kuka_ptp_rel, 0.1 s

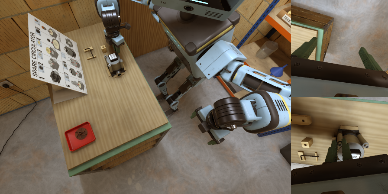R joints 133 38 -92 114 -75 93 -121, 437 -146 146, 0 0 -100, -27 96 0, 13. L joints 60 114 -12 121 119 -98 23, 307 463 231, 0 0 -100, 0 100 0, 110. Torso joints 404. Base. Camera 589 470 838, -21 -36 -91, -89 46 3

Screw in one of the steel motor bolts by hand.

R: PTP_REL {A1 -0.56, A2 -0.14, A3 0.62, A4 -0.36, A5 -0.30, A6 0.44, A7 -12.06}
